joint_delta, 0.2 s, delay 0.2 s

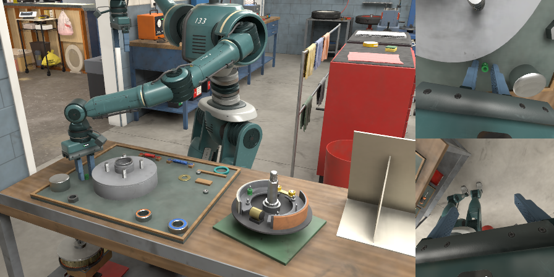R joints -4 123 21 131 -55 80 -135, 302 -286 1188, 0 0 -100, 0 -100 0, 110. L joints 70 16 -81 44 -106 78 133, 603 178 885, 0 0 -100, 97 26 0, 25. Torso joints 487. Base. Camera 810 1270 1444, -47 -79 -39, -86 51 0

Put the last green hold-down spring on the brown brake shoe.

L500501498503497499504475
